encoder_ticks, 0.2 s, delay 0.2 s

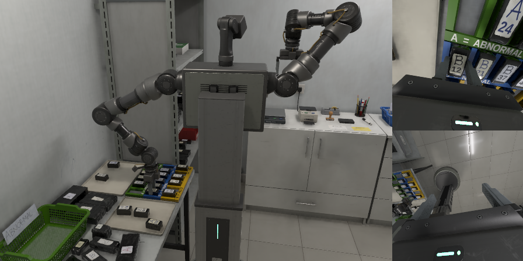R joints -17 137 55 132 -73 50 170, 339 -307 1388, 0 0 -100, 0 -100 0, 110. L joints 1 68 -89 118 -3 -50 0, 77 381 789, 0 0 -100, 100 -4 0, 37. Torso joints 905. Base. Camera -1336 -99 1729, 91 15 -37, 16 -99 -1
1860,3601,2674,3549,1215,2621,3980,110,2061,2820,1033,3390,2011,1478,2045,37,905,0,0,2048

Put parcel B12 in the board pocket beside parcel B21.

1861,3601,2674,3550,1215,2621,3980,110,2060,2819,1033,3388,2011,1479,2045,52,905,0,0,2048
